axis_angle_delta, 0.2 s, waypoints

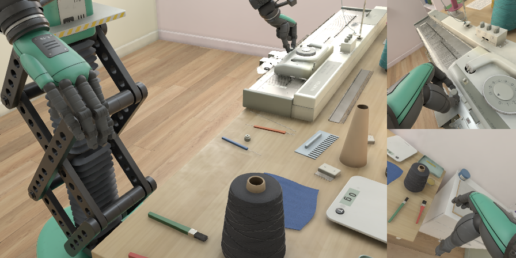R 421 -308 287, 0 0 -100, 100 0 0, 96, tips 15 -12 123, 21 106 124, 4 106 125, -13 107 122, -28 104 102. L 280 697 76, 25 -3 -97, -9 -100 0, 5, tips 16 -32 124, 16 -58 126, 7 -45 64, -10 -42 57, -22 -41 52. Camera 897 -634 586, -54 68 -50, 79 61 -4

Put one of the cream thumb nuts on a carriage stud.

right position: 0.0 0.0 0.0
left position: 0.0 0.0 -0.2; gripper: 0.0; thumb: 0.0 -0.2 0.0; index: 0.0 0.2 0.0; middle: 0.0 0.0 0.0; ring: 0.0 0.0 0.0; little: 0.1 0.1 0.1
